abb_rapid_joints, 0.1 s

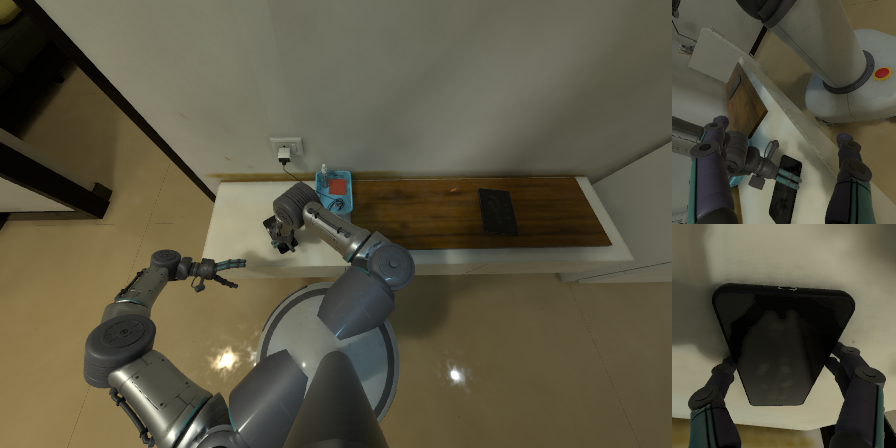R joints 92 -4 10 80 -123 -14 38, 387 -123 12, 34 -1 -94, 6 100 1, 73, tips 0 -44 96, 8 41 96, -8 39 97. L joints 96 15 40 62 2 -85 -100, 310 54 199, -66 -58 -47, -3 65 -76, 83, tips 0 50 96, 8 -49 97, -8 -49 97. Torso joints 26. Camera 22 -43 832, 29 -30 -91, -72 -69 0
T_ROB_R: MoveAbsJ [92.2,-4.3,9.8,79.8,-123.3,-13.6,38.4], vmax, fine, tool0;
T_ROB_R: g_MoveTo 72.5;
T_ROB_R: Set_thumb [0.0,-44.2,96.3];
T_ROB_R: Set_index [7.6,40.7,96.3];
T_ROB_R: Set_middle [-7.6,38.6,97.2];
T_ROB_L: MoveAbsJ [96.3,15.5,39.5,62.0,2.1,-85.1,-100.0], vmax, fine, tool0;
T_ROB_L: g_MoveTo 83.2;
T_ROB_L: Set_thumb [0.0,50.0,96.0];
T_ROB_L: Set_index [7.6,-49.4,96.7];
T_ROB_L: Set_middle [-7.6,-49.4,96.7];
Set_torso [26.2];

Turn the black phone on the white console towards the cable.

T_ROB_R: MoveAbsJ [92.6,0.4,13.6,83.6,-135.5,-15.6,36.7], vmax, fine, tool0;
T_ROB_R: g_MoveTo 57.9;
T_ROB_R: Set_thumb [0.0,-19.3,97.1];
T_ROB_R: Set_index [7.6,18.7,96.3];
T_ROB_R: Set_middle [-7.6,21.7,98.1];
T_ROB_L: MoveAbsJ [96.0,13.4,40.4,60.2,-1.1,-84.0,-105.8], vmax, fine, tool0;
Set_torso [24.1];
